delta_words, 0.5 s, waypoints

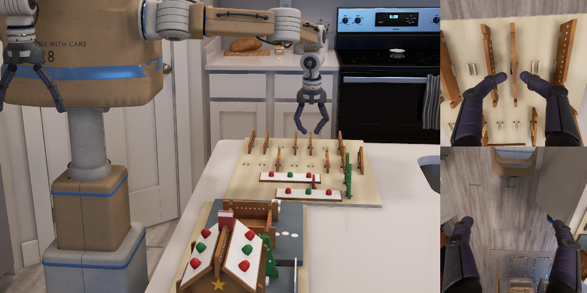R -440 314 1311, 0 100 0, 99 0 -13, 126, tips 0 -74 146, 0 74 147. L 281 533 1827, 2 99 14, 99 0 -14, 21, tips 0 19 146, 0 -19 147. Base. Camera 604, -1 30 95, 100 2 0

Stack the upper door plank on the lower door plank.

R tipaway 0 L right 2 down 32 tipaway 0 open 1i500500500 B500500500
